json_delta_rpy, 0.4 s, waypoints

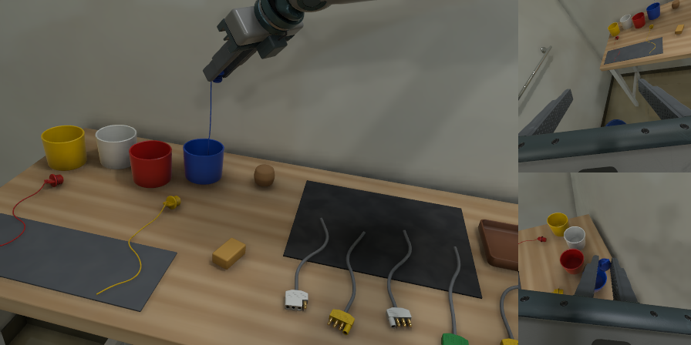R 488 -730 220, 62 -37 -70, -51 -86 0, 23. L 557 9 302, 46 -72 -52, -88 -31 -36, 128. Camera 240 17 482, 18 -84 -51, -97 -25 6

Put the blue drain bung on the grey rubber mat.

{"right": {"position": {"x": -1.6, "y": -0.3, "z": 6.0}, "rotation": {"roll": 0.0, "pitch": 0.0, "yaw": 0.1}, "grip": 0.00}, "left": {"position": {"x": 0.0, "y": 0.0, "z": -0.1}, "rotation": {"roll": -0.1, "pitch": -0.1, "yaw": 0.0}}}
